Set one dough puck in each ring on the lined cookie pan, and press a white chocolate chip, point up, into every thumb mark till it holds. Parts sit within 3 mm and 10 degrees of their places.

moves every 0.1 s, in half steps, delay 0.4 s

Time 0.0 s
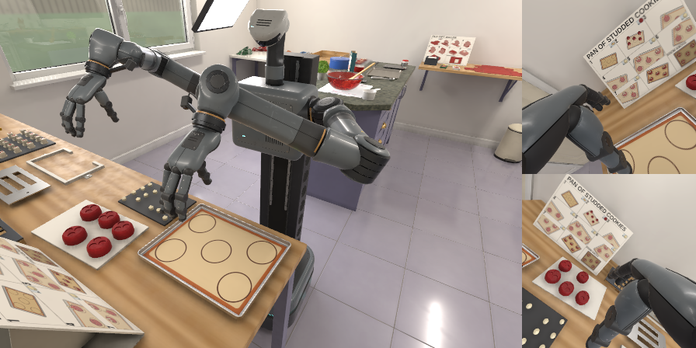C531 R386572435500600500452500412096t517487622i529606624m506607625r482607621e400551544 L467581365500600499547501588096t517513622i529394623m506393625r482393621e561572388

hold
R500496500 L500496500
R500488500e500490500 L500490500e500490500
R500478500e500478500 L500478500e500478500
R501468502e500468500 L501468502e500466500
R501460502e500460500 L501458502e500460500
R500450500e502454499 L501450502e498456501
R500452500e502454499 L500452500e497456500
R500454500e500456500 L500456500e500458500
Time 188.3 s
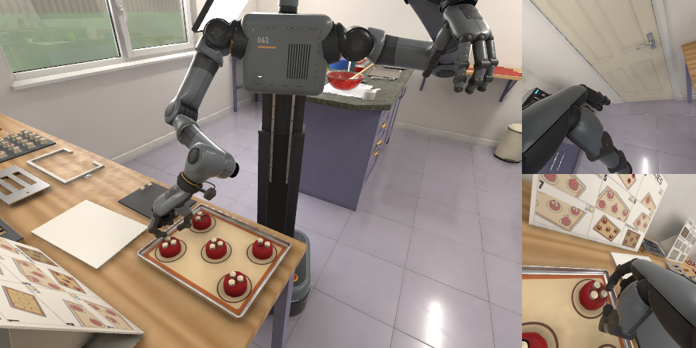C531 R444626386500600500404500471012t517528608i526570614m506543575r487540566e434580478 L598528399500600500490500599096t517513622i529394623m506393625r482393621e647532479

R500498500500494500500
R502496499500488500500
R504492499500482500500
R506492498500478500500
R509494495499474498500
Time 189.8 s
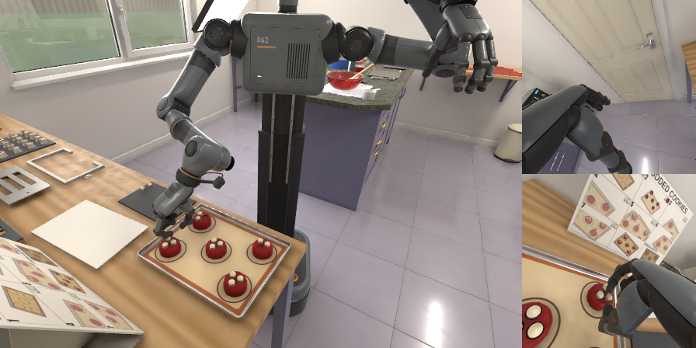C531 R447625385500600500420500440010t517528608i526565609m506543575r487540566e427578482 L598528399500600500490500599096t517513622i529394623m506393625r482393621e647532479

R461498553500476500500
R447498568500468500500
R438500579500464500500e426448602
R435500584500462500500
R436500586500462500500
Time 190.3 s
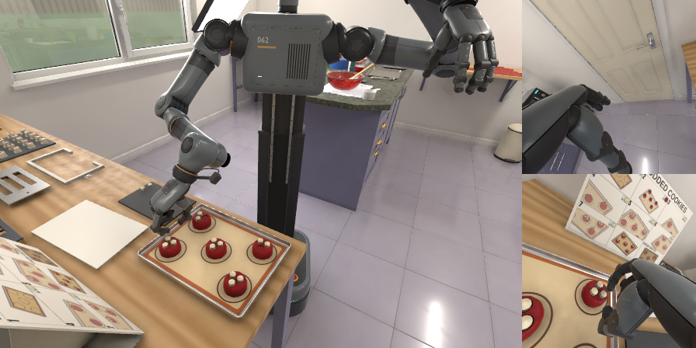C531 R443625389500600500422500437014t517525608i526568609m506543575r487540566e423577487 L598528399500600500490500599096t517513622i529394623m506393625r482393621e648532479

R436500586500462500500
R435500584500464500500
R435500584500466500500
R435500584500468500500
R435502584502472499500
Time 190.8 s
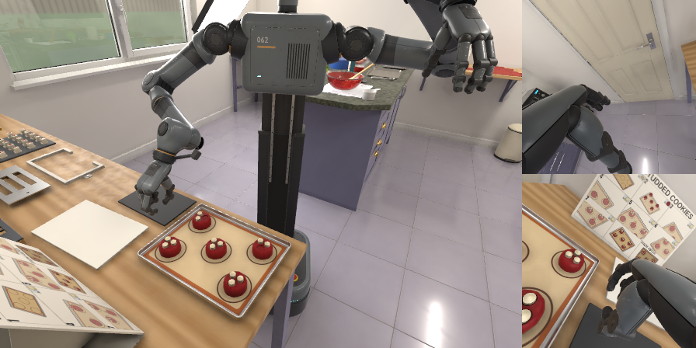C531 R427624410500600500447500415015t517525608i526568609m506543575r487540566e406562514 L598528399500600500490500599096t517513622i529394623m506393625r482393621e647532479

R435506584501474497500
R441516578499476498500
R447526570500478500500
R462534550500484500500
R476538531500488500500
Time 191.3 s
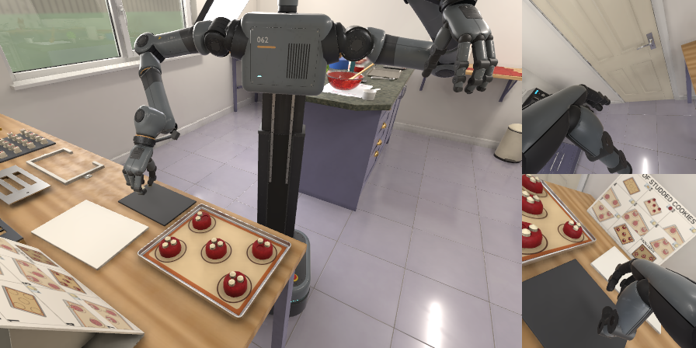C531 R410624432499600500476500403015t517525608i526568609m506543575r487540566e398533534 L598528399500600500490500599096t517513622i529394623m506393625r482393621e647532479

R490534514
R496522506
R501510502
hold
hold
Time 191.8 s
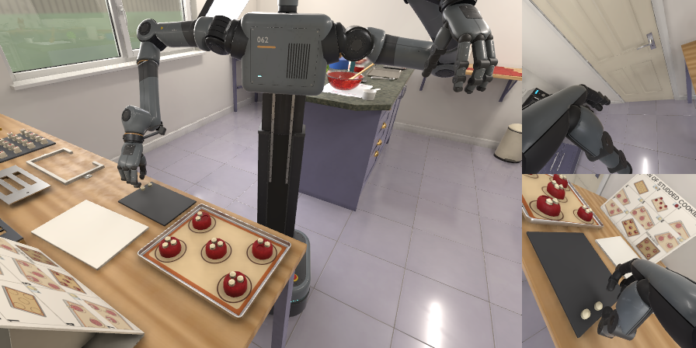C531 R398631448500600500494500400015t517525608i526568609m506543575r487540566e400526541 L598528399500600500490500599096t517513622i529394623m506393625r482393621e647532479

R500500500
R499502498t500503500i500497500
R500510494t500505500i499494500
R503518491
R504518492i499494500
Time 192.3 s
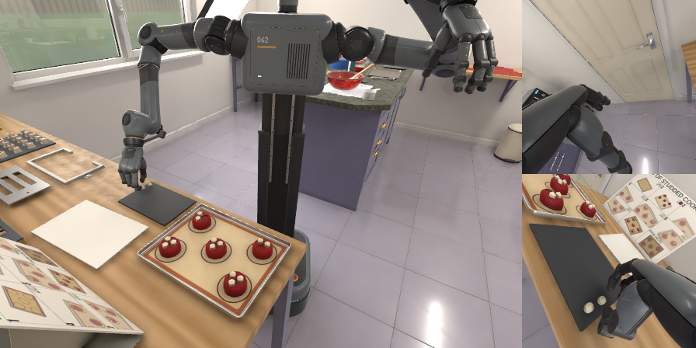C531 R398634449500600500495500400015t517525608i526568609m506543575r487540566e400529541 L598528399500600500490500599096t517513622i529394623m506393625r482393621e648532479

R503514497i499494500
R502508499t500502500i499494499
Rt500502500i499494499
Rt500498500i500499500
Rt500501499i500498499
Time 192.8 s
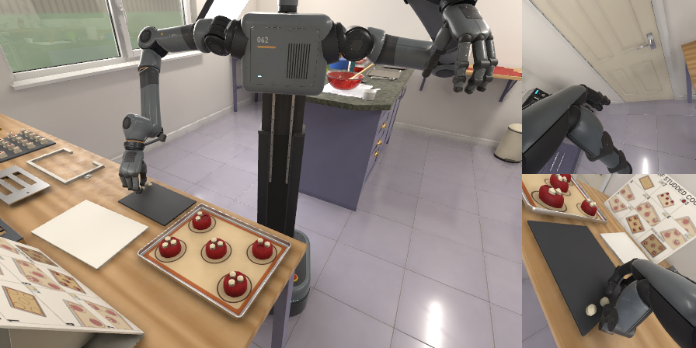C531 R398637447500600500495500400007t517529608i525562610m506543575r487540566e400532540 L598528399500600500490500599096t517513622i529394623m506393625r482393621e647532479

Rt501504498i500497497m500500497r500500498
Rt501506498i500495497r500500497
Rt501505498m500500497r500500497
Rt501506498i500494498m500500497r500500497
Rm500500497r500500497
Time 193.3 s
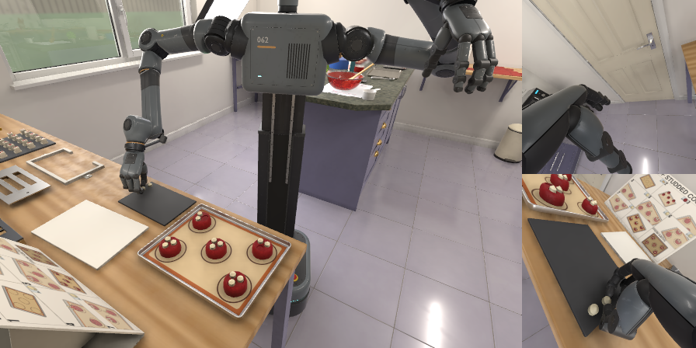C531 R398638447500600500495500400004t517529608i525556609m506543575r487540566e400533540 L598528399500600500490500599096t517513622i529394623m506393625r482393621e647532479

R500498500t501506498i500494497m500500497r500500497
R498490501t501507498m500500497r500500497
R500478500
R507458496m500500497r500501498
R517446488500498500500
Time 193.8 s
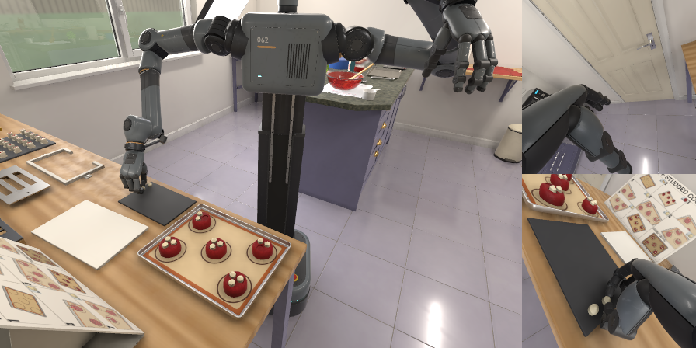C531 R398638447500600500495500400002t517531607i525555609m506543570r487540562e400533540 L598528399500600500490500599096t517513622i529394623m506393625r482393621e647532479

R544448469502494499500
R570456450502494499500m500501498r500501499e484472459
R583472439500494500500e484502452
R589488437500494500500
R589496437500492500500
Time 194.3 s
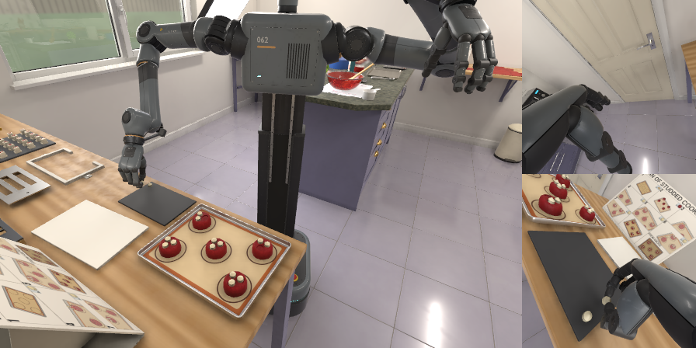C531 R400630446500600500495500400001t517532607i525555609m506544565r487541558e400526539 L598528399500600500490500599096t517513622i529394623m506393625r482393621e647532479

R589496437500492500500
R591498437500490500500
R591498437498488501500
R593498436497488499500
R591498437499488498500
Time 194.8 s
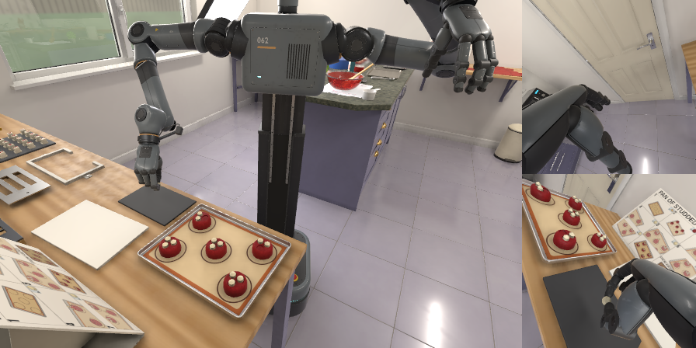C531 R421624431500600501501501400002t517532607i525555609m506544563r487542557e396528527 L598528399500600500490500599096t517513622i529394623m506393625r482393621e648532479

R591498437500484500500
R589498437500482500500
R589498437500482500500
R589498437498480501500
R591498437497476499500
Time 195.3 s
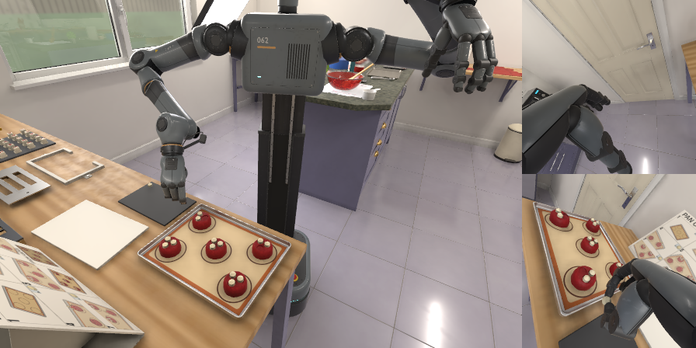C531 R446624414500600501511500401002t517532607i525555609m506544563r487542557e399549512 L598528399501600500490500599096t517513622i529394623m506393625r482393621e647532479

R589498437499472498500
R589498437500468500500e542506410
R588500440500466500500e547498411
R586500440497464499500e550494416
R582500443497464499500
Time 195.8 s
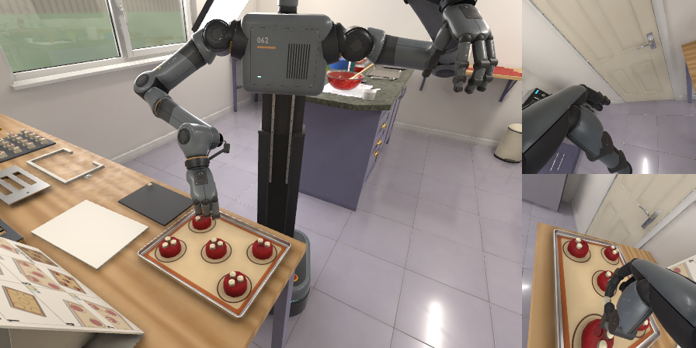C531 R470624396500600501529501404002t517532607i525555609m506544563r487542557e408563491 L598528399501600500490500599096t517513622i529394623m506393625r482393621e648532479

R567504453499470498500
R549510465499476498500
R526516483
R507514496
R499510503500500500500
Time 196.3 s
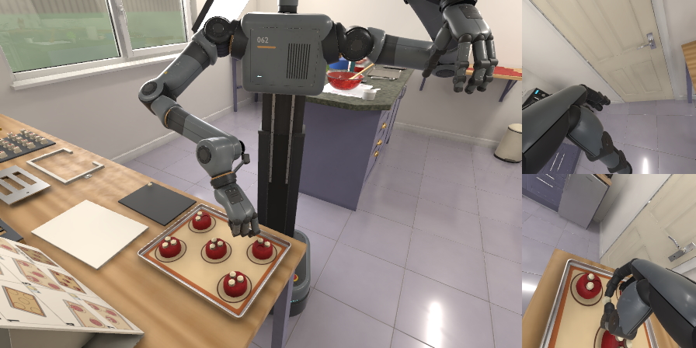C531 R493624380499600500558501419002t517532607i525555609m506544563r487542557e422562467 L598528399500600500490500599096t517513622i529394623m506393625r482393621e647532479

hold
hold
hold
R504510499
R508520498
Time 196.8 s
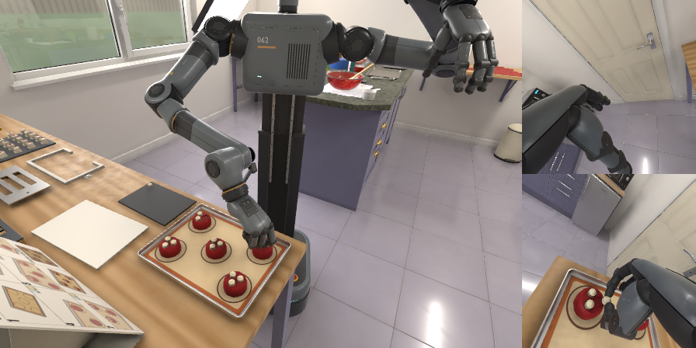C531 R500627375500600501567501426002t517532607i525555609m506544563r487542557e428562461 L598528399500600500490500599096t517513622i529394623m506393625r482393621e647532479

R508522499
R504516501
R500512500
R497508499
hold
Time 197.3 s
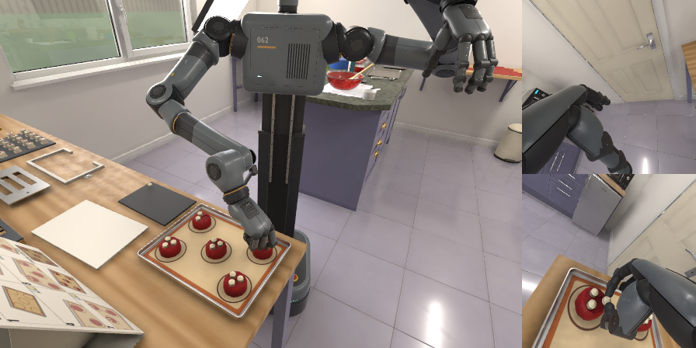C531 R501629375500600501567501426002t517532607i525555609m506544563r487542557e429563460 L598528399500600500490500599096t517513622i529394623m506393625r482393621e647532479

hold
hold
Rt502503499i500497499
R500502500t501500500i500499500
R500500500t500499500i500501500
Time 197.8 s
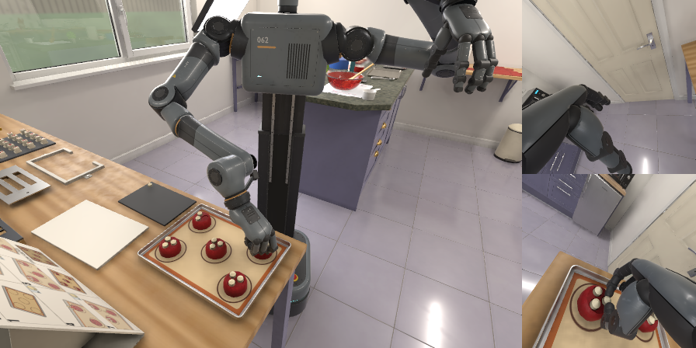C531 R501632375500600501567501426002t516531607i525555609m506544563r487542557e431564460 L598528399500600500490500599096t517513622i529394623m506393625r482393621e647532479

R498496501t499498500i500502500
R498488501t500498500i500502500
R497480503t500497500i500503500
R489480510t501496500i501508499m500499504r500499503
R482488514t501499500i501507499m500499507r500499505
R483498514m500500508r500498506
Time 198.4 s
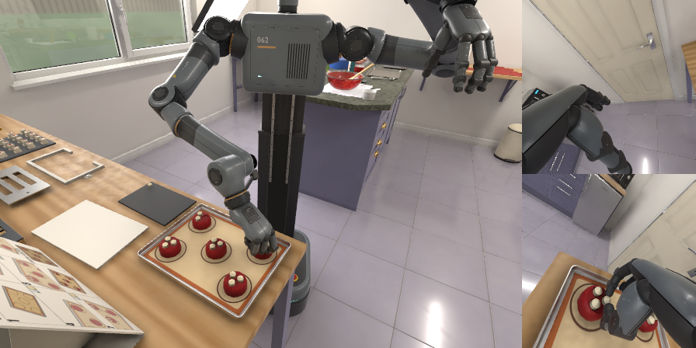C531 R501632375500600501567501426004t516530608i525557610m506544563r487542557e430564461 L598528399500600500490500599096t517513622i529394623m506393625r482393621e647532479

R490504509t500502500i500501500m500500506r500499506
R496514501m500500504
R499522496m500500503
R501530496r500500501
R499538496i500502503
